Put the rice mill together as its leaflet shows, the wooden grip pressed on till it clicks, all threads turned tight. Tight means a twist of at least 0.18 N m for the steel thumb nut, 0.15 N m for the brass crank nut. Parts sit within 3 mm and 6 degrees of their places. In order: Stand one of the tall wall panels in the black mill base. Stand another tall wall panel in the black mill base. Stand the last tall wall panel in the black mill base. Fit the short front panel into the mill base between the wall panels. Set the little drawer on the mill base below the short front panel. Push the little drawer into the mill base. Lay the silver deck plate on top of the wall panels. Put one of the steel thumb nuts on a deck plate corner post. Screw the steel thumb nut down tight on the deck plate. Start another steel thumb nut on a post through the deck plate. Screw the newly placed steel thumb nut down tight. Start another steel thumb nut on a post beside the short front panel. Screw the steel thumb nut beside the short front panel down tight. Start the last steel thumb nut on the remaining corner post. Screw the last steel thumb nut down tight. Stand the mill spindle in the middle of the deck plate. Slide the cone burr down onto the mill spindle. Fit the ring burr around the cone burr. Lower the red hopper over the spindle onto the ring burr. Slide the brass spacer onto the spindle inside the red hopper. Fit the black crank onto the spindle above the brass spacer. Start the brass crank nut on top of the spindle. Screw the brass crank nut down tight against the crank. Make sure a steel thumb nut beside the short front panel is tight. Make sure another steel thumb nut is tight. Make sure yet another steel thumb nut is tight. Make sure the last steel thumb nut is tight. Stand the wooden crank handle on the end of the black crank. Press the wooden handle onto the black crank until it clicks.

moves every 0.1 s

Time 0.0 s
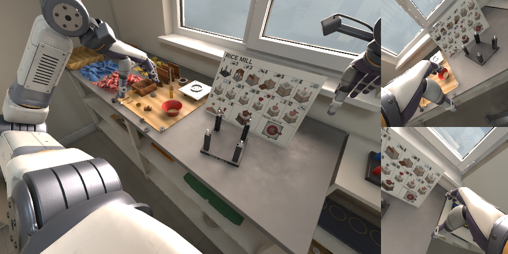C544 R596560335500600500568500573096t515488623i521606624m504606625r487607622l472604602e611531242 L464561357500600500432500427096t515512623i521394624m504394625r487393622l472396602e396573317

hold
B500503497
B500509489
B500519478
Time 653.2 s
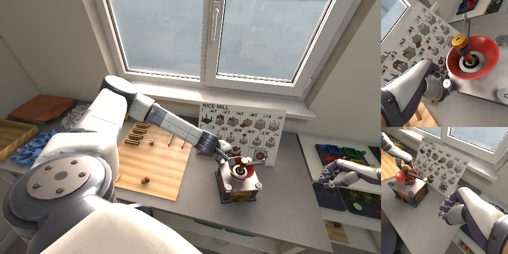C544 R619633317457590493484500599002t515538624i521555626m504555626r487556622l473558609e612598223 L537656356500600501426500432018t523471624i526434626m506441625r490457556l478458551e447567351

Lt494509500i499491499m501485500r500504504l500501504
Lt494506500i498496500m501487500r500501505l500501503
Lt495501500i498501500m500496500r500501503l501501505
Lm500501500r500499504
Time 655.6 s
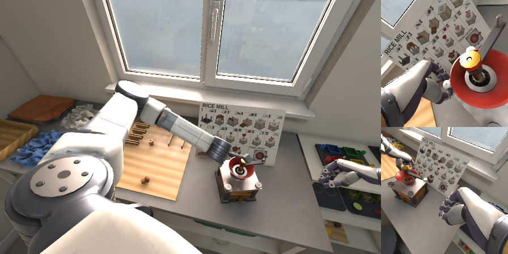C544 R618633317457590493484500599002t515538624i521555626m504555626r487556622l473558609e612598224 L537656356500600500464500407034t515478624i524429625m506429625r490460566l479461560e455572352

hold
hold
hold
Lt500489500i500510500m500510500
Lt500489498i499505499m500504499l500500499
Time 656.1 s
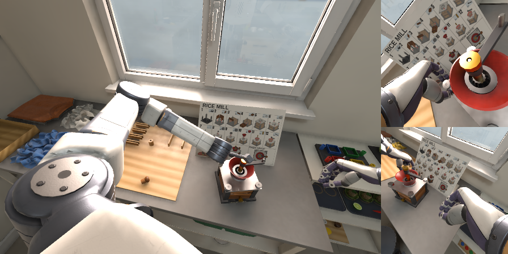C544 R618633317457590493484500599002t515538624i521555626m504555626r487556622l473558609e612598224 L537656356500600500467500406030t515476624i524431625m506431625r490460566l479461560e456572352

Lt500497500i500503500m500503500l500499500
Lt500502500i500504500m500504500
Lt500503501i500503501m500503501
Li500504500m500504500
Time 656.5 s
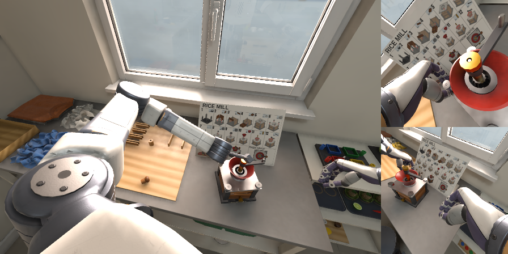C544 R618633317457590493484500599002t515538624i521555626m504555626r487556622l473558609e612598224 L537656356500600500467500406022t515474624i524436626m506437625r490460566l479460560e455572352

Lt501484495i499507497m500505497r500500499l500500499
Lt504466486i497516493m499513493r500500497l500500497
Lt505457478i496521491m499518490
Lt505462481m499516492r500500497l501500497
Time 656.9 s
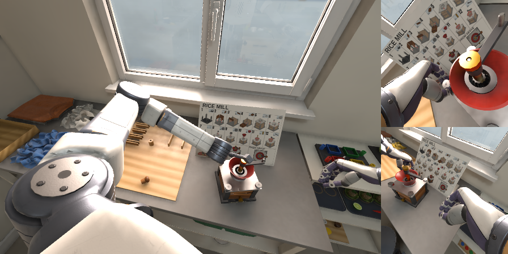C544 R618633317457590493484500599002t515538624i521555626m504555626r487556622l473558609e612598224 L537656356500600500466500406015t515469623i523437625m506439623r490460563l479460557e455572352

Lt504469487i498518493m499513494r500500497l501499498
Lt504471488i499517494m499512495l501499498
Lt504473489i499516494m500511495r500500497l500500498
Lt503475491i498514495m500509496l500500498
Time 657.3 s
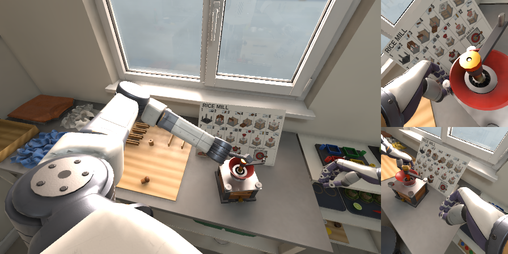C544 R618633317457590493484500599002t515538624i521555626m504555626r487556622l473558609e612598224 L537656356500600500467500406016t515469623i525437625m506440624r490460560l479460554e455572352

L500500500500512500500t503478492i497513496m500508497r500499497l500500498
L501500501500533500500t503479493i497512496m500507497l500499498e480486500
L500500501500551500500l500499498
L500500501499560500500t501476491i498514495m500508497r500499499e476473500
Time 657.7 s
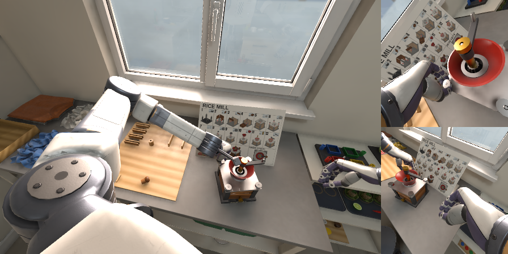C544 R619633317457590493484500599002t515538624i521555626m504555626r487556622l473558609e612598224 L537657357499600500429500430015t521469624i523436625m506441623r490459557l478459552e449568352

L501500501500549500500t497473489i498517494m500508496l500499499
L502499500500528499500t493472488i498520493m500508496r499499499
L502499499t489472487i497521492r499499499
Lt487473488
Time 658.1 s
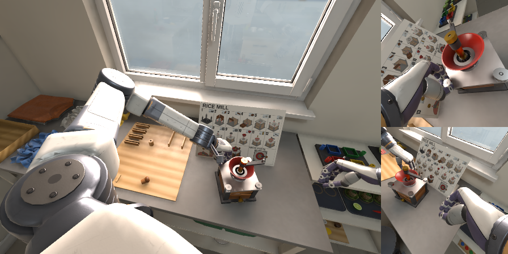C544 R618633317457590493484500599002t515538624i521555626m504555626r487556622l473558609e612598223 L537657357500600500409500458012t527467623i524436625m505444623r490458556l478458551e446562352

L502499498500501500500t485474489i497519493m501505497r500499499
Lt484476490m501504498
Lt492482493i499514495m500503498
L502499499t496494498i499505499m500501499
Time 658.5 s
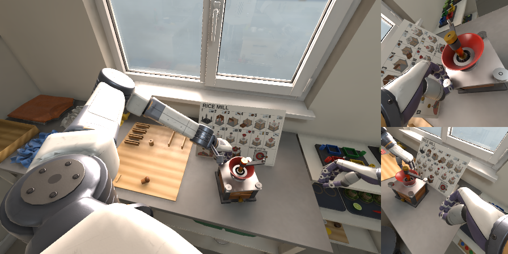C544 R618633317457590493484500599002t515538624i521555626m504555626r487556622l473558609e612598223 L537657357500600500409500458013t526467623i524436625m505443623r490457556l478458551e446562352

Lt501501500i499499500m500499500
Lt500503500i499497500m500497500
Lt500504500i499495500m500494501
Lt493507501i500493500m501487502r500500503l501502503
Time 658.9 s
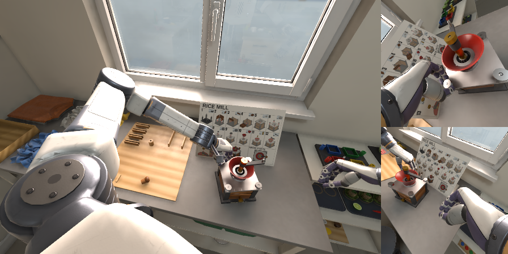C544 R618633317457590493484500599002t515538624i521555626m504555626r487556622l473558609e612598223 L537657357500600500409500459019t527471623i523433625m505440623r490457556l478458551e446562352

Lt489507501i500497500m501487502r500501504l500501503
Lt491504501m501493501r500502507l500501504
Lt495501501r500501504l500501502
Lt498500500r500499503l501502504
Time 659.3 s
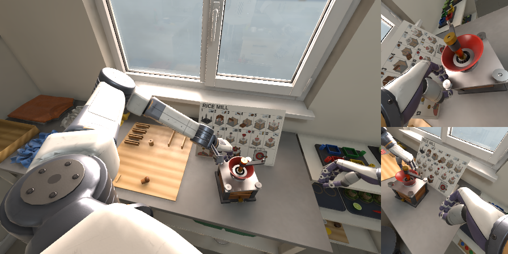C544 R618633317457590493484500599002t515538624i521555626m504555626r487556622l473558609e612598224 L537656357500600500409500459032t517477625i523429625m506430625r490459562l478460555e446562352

L500500500500499500500t498500500r500500502
L501496498500492500500r500500502
L501491497500484500500l500500502
L501487498500473500500r500501501e502506500
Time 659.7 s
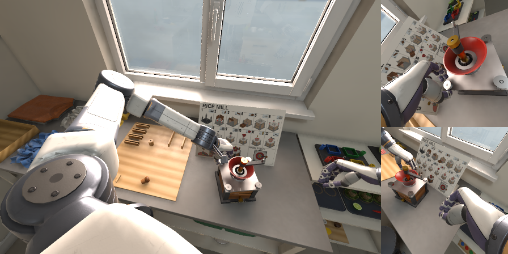C544 R618633317457590493484500599002t515538624i521555626m504555626r487556622l473558609e612598224 L537654356500600500415500447032t515477624i523429625m506430625r490459564l478461559e445564352

L500487499500468500500r500501501
L501490500501476500500r500501501
hold
L500500500500498500500r500500501
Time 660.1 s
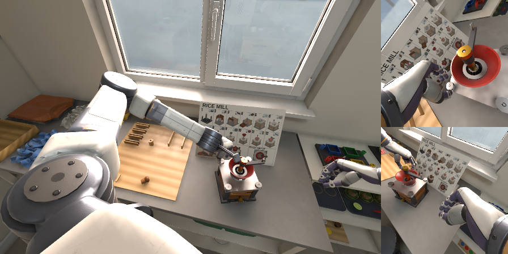C544 R618632317457590493484500599002t515538624i521555626m504555626r487556622l473558609e612598224 L537651356500600501433500426032t515477624i523429625m506430625r490460565l478461559e447565352

hold
hold
L496493496500496500500
L493487492500490499500
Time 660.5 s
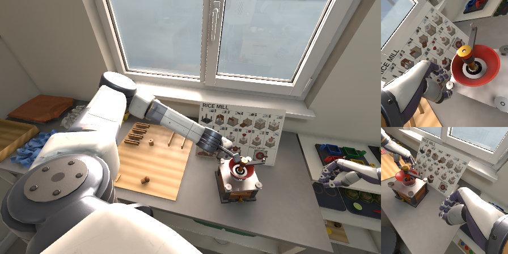C544 R618632317457590493484500599002t515538624i521555626m504555626r487556622l473558609e612598223 L537650355500600500435500424032t515477624i523429625m506430625r490460566l478461560e447565352

L492484488499484498500
L492488485499481498500
L494492484499480498500
L497495483499479498500e514505502
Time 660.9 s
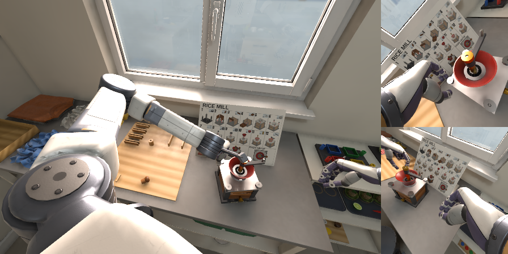C544 R619632317457590493484500599002t515538624i521555626m504555626r487556622l473558609e612598224 L534645351503600499452501412032t515477624i523429625m506430625r490460566l478461560e447566352

L498497484499479498500
L499497483499479498500
L498498484499479498500
L498498483499479497500
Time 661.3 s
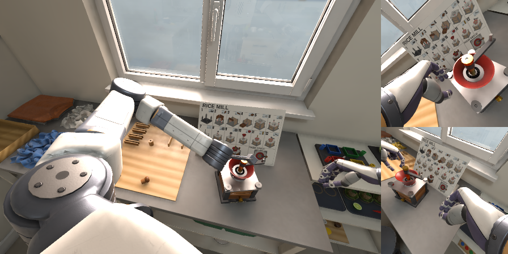C544 R618633317457590493484500599002t515538624i521555626m504555626r487556622l473558609e612598224 L533645344506600499479501402032t515477624i523429625m506430625r490460566l478461560e453570352

L499498483499479497500
L500500483499479498500
L502501484499479498500e526512498
L503503484499479498500
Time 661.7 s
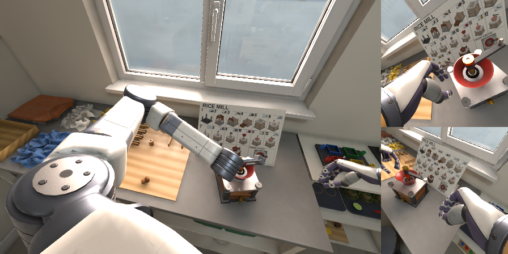C544 R618633317457590493484500599002t515538624i521555626m504555626r487556622l473558609e612598224 L534644337511599501510500401032t515477624i523429625m506430625r490460566l478461560e461575352

L504503484499479498500
L504503483499479498500
L504503484499479498500
L504504483499479498500
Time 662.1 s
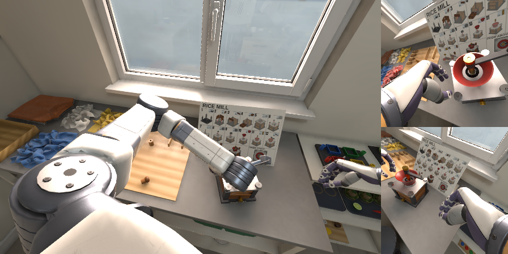C544 R618633317457590493484500599002t515538624i521555626m504555626r487556622l473558609e612598224 L535645331513599503538498407032t515477624i523429625m506430625r490460566l478461560e470581350

L506507483499479498500e523518491
L508510484499480498500
L510513487499483498500
L509514491500488498500
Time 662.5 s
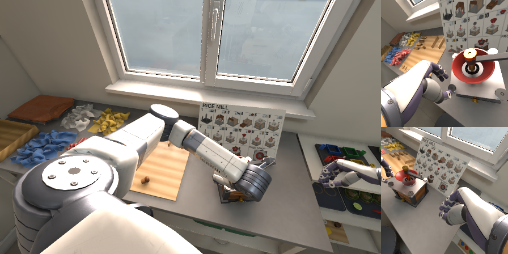C544 R618633317457590493484500599002t515538624i521555626m504555626r487556622l473558609e612598224 L538649326515599505559495420032t515477624i523429625m506430625r490460566l478461560e478588346

L506510495500493499500
hold
hold
hold
L500505500500497500500
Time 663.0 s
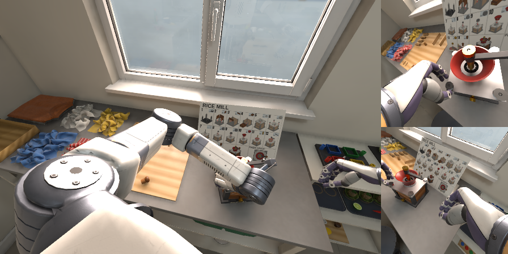C544 R618633317457590493484500599002t515538624i521555626m504555626r487556622l473558609e612598224 L539651325515599506562495422032t515477624i523429625m506430625r490460566l478461560e480591344

L501511499500494500500
L501514499500493500500
L501513499500493500500
hold
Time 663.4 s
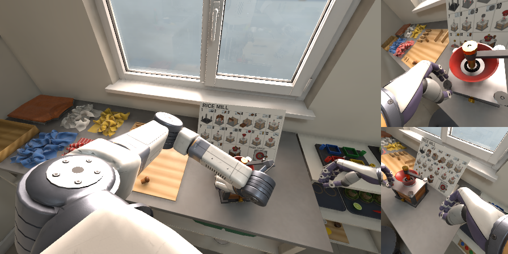C544 R618633317457590493484500599002t515538624i521555626m504555626r487556622l473558609e612598224 L539655325515599507569495427032t515477624i523429625m506430625r490460566l478461560e481594342

hold
hold
Lt500495500i501505500m500505500
Lm500509500
Lt500495500i500505500m500504500
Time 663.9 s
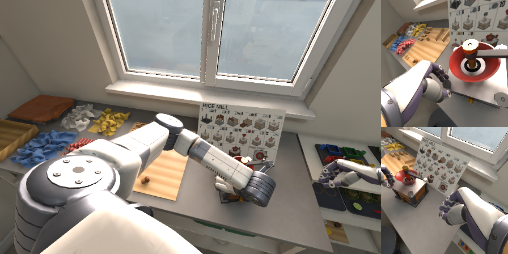C544 R618633317457590493484500599002t515538624i521555626m504555626r487556622l473558609e612598224 L539656324514599507570495429025t515473624i524433626m506434625r490460566l478461560e481595342

Lt500496500i500506500m500504500
Lt500496500m501500500
L500501500t500493498i499504499m500503499
Lt502476491i498512495m500511495r500500498l501499498
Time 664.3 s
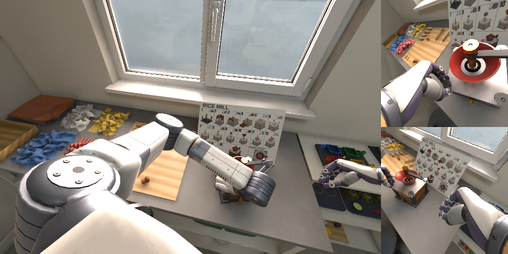C544 R618633317457590493484500599002t515538624i521555626m504555626r487556622l473558609e612598224 L539656325515599507570495429018t515470624i524436626m506437625r490460566l478461559e481595342

Lt504463482i497520492m499518491r500500497
L500500500l501500497
Lt504471488i497517494m499514494r500500497l501500498
Lt504476491i497514495m499511496r500500497l500500498
Lt503478492i497513496m499510497r500500497l500500498
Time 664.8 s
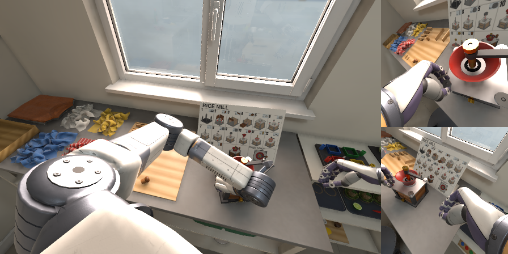C544 R618633317457590493484500599002t515538624i521555626m504555626r487556622l473558609e612598224 L539656324514599507570495429016t515468624i525437625m506438624r490460562l479460556e481595342

L500500500500503500500t503481493i497512496m500508497r500500497l500500498
L500500501500518500500t503483494i497511497m500507497l500499498e494488508
L500500502500535500500t503485495i498510497r500499497l500499498
L499500502500545499500t502486496m500506498l500499498
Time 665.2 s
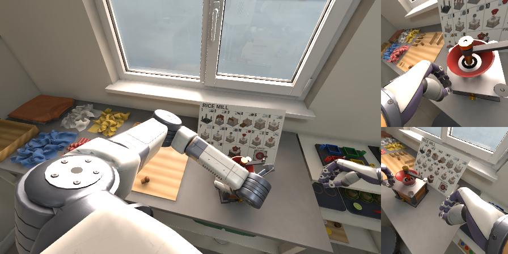C544 R618633317457590493484500599002t515538624i521555626m504555626r487556622l473558609e612598224 L539656325515599504553495415016t517469624i523435626m506439624r490459559l479460553e479591344

L499500502500545499500t500481494i499513496m500506498r500499498l500499498e474474516
L500500501500532500500t498476491i498515495m500507497
Lt495474489i497516494m500507497r499499499l500499499
Lt492476490i497516495m500504498
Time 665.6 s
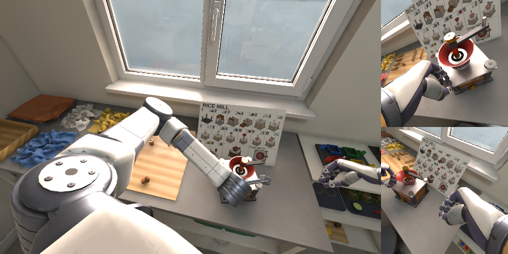C544 R619632317457590493484500599002t515538624i521555626m504555626r487556622l473558609e612598224 L539656325516599497513495401013t523468624i524436626m505443623r490458557l478458551e472584348

Lt491477491i498515495r500499499
L501499501t490478492r500499499
Lt491482494i498513496m501503499
Lt496492498i499505499m501502500
Lt501500500i499499500m500499500r500501500
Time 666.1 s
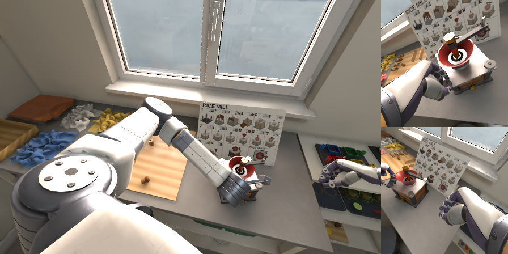C544 R618632317457590493484500599002t515538624i521555626m504555626r487556622l473558609e612598224 L539656325516599497513495401015t522468624i524435626m505442623r490457556l478458551e472584349

Lt501502500i500497500m500497500
Lt500504500i500495500m500495500
Lt496507500i500494500m500490501r500501502l500501503
Lt493507500i500497500m501489502r500501506
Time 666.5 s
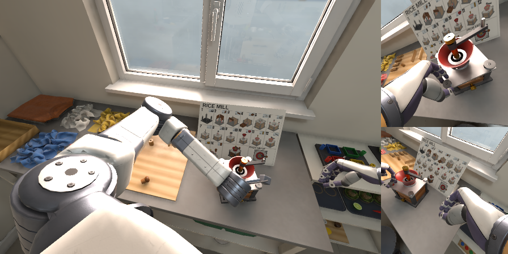C544 R618632317457590493484500599002t515538624i521555626m504555626r487556622l473558609e612598224 L539656325516599497513495401028t522474624i524429626m505434624r490459557l478459552e472584349

Lt493504500m502491502r500501505l501502506
Lm501497501l500501503
Lm501498501r500500502l500500503
Lt499500500r500500502l500500502
L501497500499494500500r500500502
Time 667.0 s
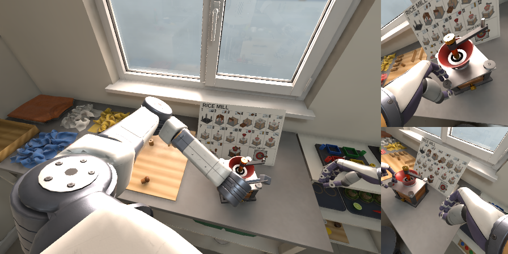C544 R618632317457590493484500599002t515538624i521555626m504555626r487556622l473558609e612598224 L539656325516599497513495401032t516477624i524429626m506430625r490460563l478460557e472584349

L503493500499486500500r500500502
L503488500500479500500r500500502l501500501
L502487499500475500500m500501500r500500502
L500490499500481500500e512504496
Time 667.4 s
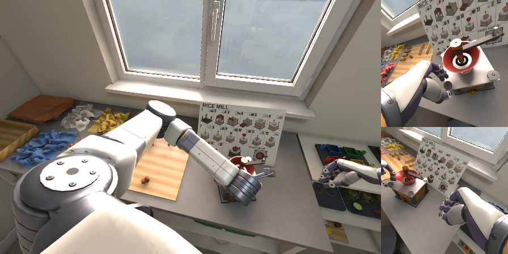C544 R618632317457590493484500599002t515538624i521555626m504555626r487556622l473558609e612598224 L540652325516599501536495407033t516477624i524429626m507429626r490460565l479460559e476587347

Ll500501501e507501498
hold
hold
hold
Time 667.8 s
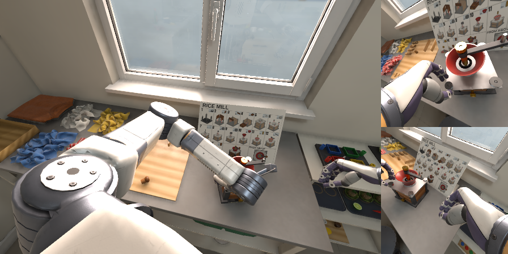C544 R618632317457590493484500599002t515538624i521555626m504555626r487556622l473558609e612598224 L540651325516599502544495410032t516477624i524429626m506430626r490460566l479461560e477587347

L490494499500504501500
L478489498500508502500
L462486498499510505500
L454489497498509506500
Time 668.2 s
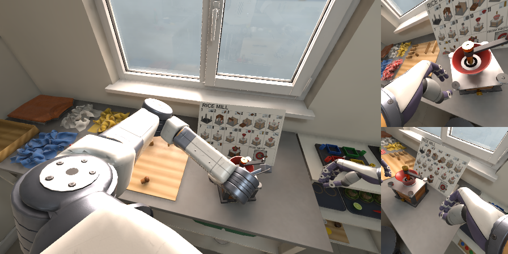C544 R618633317457590493484500599002t515538624i521555626m504555626r487556622l473558609e612598224 L532648324514599500536495407032t516477624i524429626m506430626r490460566l478461560e471584349

L456493497498506507500
L468497497499503506500e479492503
L483500499e492495501
hold
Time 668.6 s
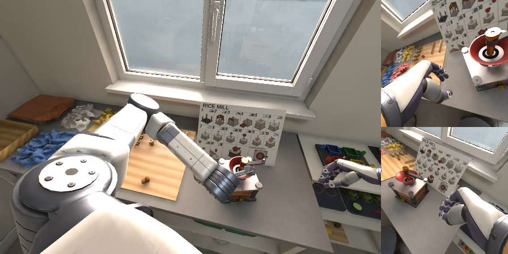C544 R619632317457590493484500599002t515538624i521555626m504555626r487556622l473558609e612598224 L519646323506600498531496405032t516477624i524429626m506430626r490460566l478461560e462581350

hold
L500500500
hold
hold
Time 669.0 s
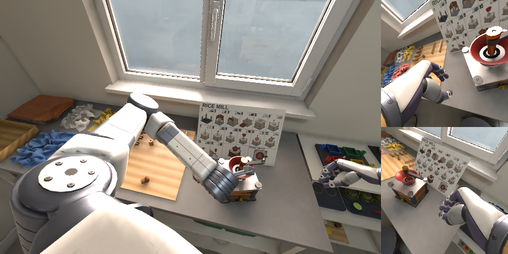C544 R618633317457590493484500599002t515538624i521555626m504555626r487556622l473558609e612598224 L518646323506600498531496405032t516477624i524429626m506430626r490460566l478461560e461581350

hold
Lt499503501i499495501m499504498
Lt499514502i497484502m499517486
Lt499526501i494473500m499523470
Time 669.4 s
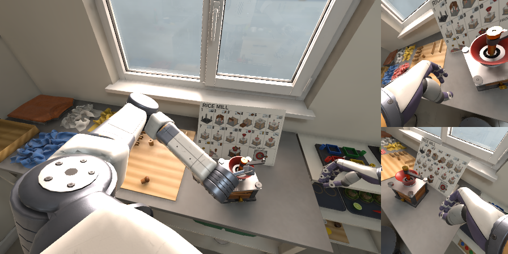C544 R618633317457590493484500599002t515538624i521555626m504555626r487556622l473558609e612598224 L518646323506600498532496405041t515486626i522418628m506442616r490460566l478461560e461581350

Lt500530498i493472497m500521461
Lt500521496m501510468
Li497492497
Lm501501493
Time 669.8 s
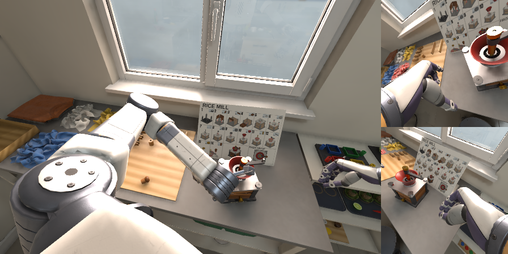C544 R618632317457590493484500599002t515538624i521555626m504555626r487556622l473558609e612598224 L519646323506600498532496405069t515511623i516397625m506457578r490460566l478461560e461581350

Lt500502500m500499495
hold
Li500497499
Rt500495500i500505500m500505500r500505499l500504500 L499500500t501491502i500504501
Rt500484500i500517499m500515499r501512499l500515500 L489502503499499502500t501483502i500512501
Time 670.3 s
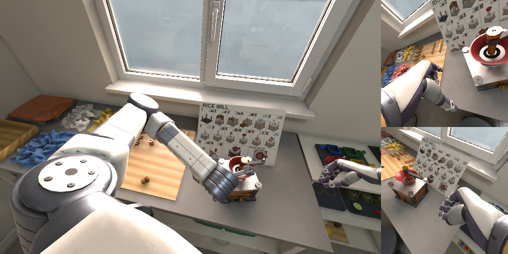C544 R618632317457590493484500599004t515537624i521556626m504557626r487557622l473559609e612598224 L518646323506600498531496405069t515511623i515398625m506456574r490460566l478461560e461581350

Rt500473500i500526500m500527500r500525500l499522501 L477504508499499505500t500485501i500512501
Rt500465500i500535500m500530501r500531501l499531498 L462507513498499508500t500489500i500508499
Rt500472500i500527500m500522501r500524501l500524497 L452509516497499510500t500490499i500508499
Ri500516499m500517499r500518499l501514496 L446511518496498511500t500488500i500510500e455483497
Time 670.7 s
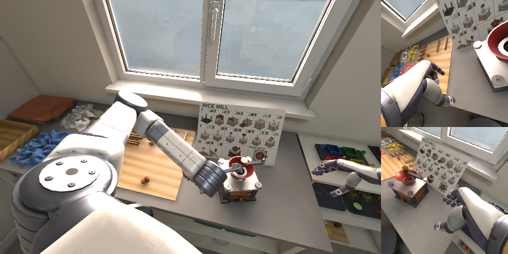C544 R618633317457590493484500599074t515502625i521593626m504589626r487589623l471592608e612598224 L506648327497600496533497406044t515493624i515412625m506456574r490460566l478461560e450578350

Rl501507497 L444511518496498512500t500489500i500512500
L445511518496498512500t500496500i500504500
Rr500502500 L445511518496498512500t501482497i501518497m500500498r500500498l500500498
L446512519497498512500t500498500i500503500m500501500r500500501l501500500
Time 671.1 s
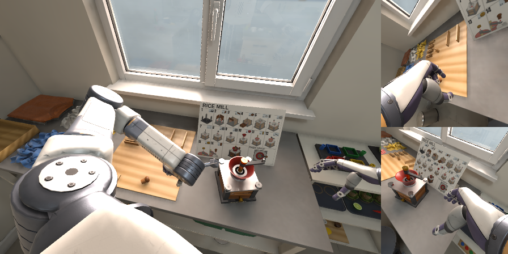C544 R618633317457590493484500599087t515496625i521598625m504598625r487598621l472599605e612598224 L484653334482598490536497407025t515481624i515425625m506456574r490460565l478461559e433572347

L446513519497498512500t500487498i501516497m500500499r500500499l501500499
L446517518497498512500t499507501i499494501m500500501r500500501l500500501
L448521517497498511500
L451526516497498510500e485495492
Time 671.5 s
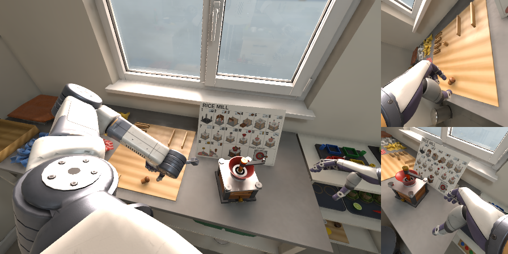C544 R618633317457590493484500599088t515496625i521598625m504598625r487599622l472599605e612598224 L463659341467593485539499408022t515479624i515428625m506456574r490460566l479461559e421569342

L455529515497498509500
L463527513497499508500
L472521509498499506500
L485512505
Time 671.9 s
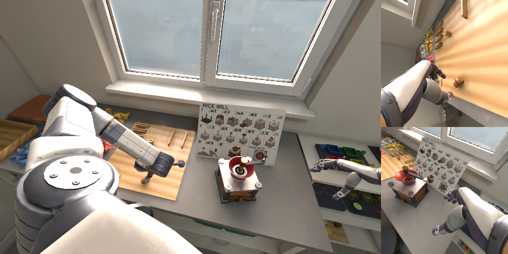C544 R618633317457590493484500599088t515496625i521598625m504598625r487599622l472599605e612598224 L449668345459589481540499409026t515482624i515425625m506456574r490460566l478461560e418568340

hold
L500500500500500501500
hold
hold
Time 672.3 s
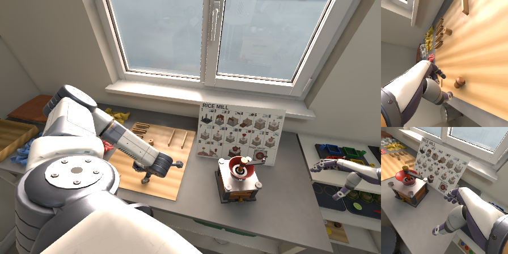C544 R618633317457590493484500599088t515496625i521598625m504598625r487599622l472599605e612598224 L446670346457588481541500409026t515482624i515425625m506456574r490460566l478461560e419569340

L500509500500501500500
L500517500
L500523500500502500500
L501523500
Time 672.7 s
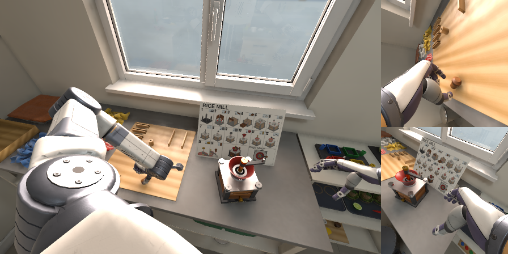C544 R618632317457590493484500599088t515496625i521598625m504598625r487599622l472599605e612598224 L446675346457588481540500408026t515482624i515425625m506456574r490460566l478461560e421572341

L500520500
L500516500
L500509500
hold
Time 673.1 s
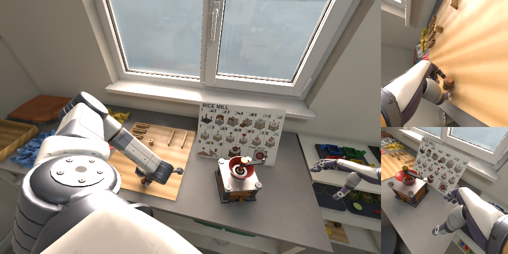C544 R618633317457590493484500599088t515496625i521598625m504598625r487599622l472599605e612598224 L446681346456588482539500408026t515482624i515425625m506456574r490460566l478461560e424575342

hold
hold
Lt500494500i500505500
hold
Li500505500
